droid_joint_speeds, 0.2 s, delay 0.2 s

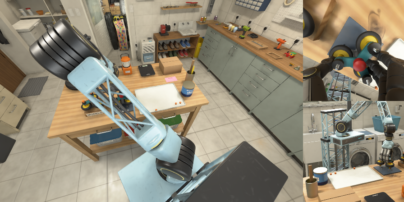R joints -34 41 -42 108 35 45 51, 691 9 990, 0 -4 -100, 21 -98 4, 80, tips 0 -63 175, 30 58 178, 0 39 179, -30 56 178. Torso joints 565. Camera 5 160 1713, 54 -37 -76, -56 -83 0

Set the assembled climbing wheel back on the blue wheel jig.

[0.00, 0.00, 0.00, 0.00, 0.00, 0.00, 0.01, 0.58, 0.000, 0.000, 0.000, 0.000, 0.000, 0.000, 0.000, 0.000, 0.000, 0.000, 0.000, 0.000, 0.000]
